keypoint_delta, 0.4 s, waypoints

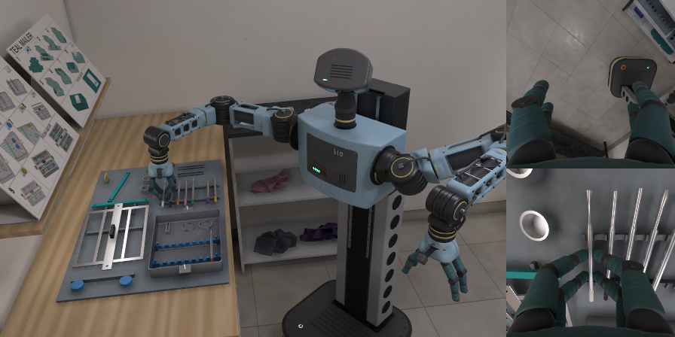R -379 948 1446, -6 100 0, 99 6 9, 3, tips 19 -10 130, 19 9 131, -19 10 131, -19 -9 131. L 384 869 885, 0 100 0, -67 0 74, 112, tips 19 66 131, 19 -66 131, -19 -66 131, -19 66 131. Base. Camera 980, -3 51 86, 100 6 0

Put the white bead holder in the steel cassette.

R512464435500499500491500499t500506497i500488495m500488495r500512494 L500500500501500500501500500 B500500500
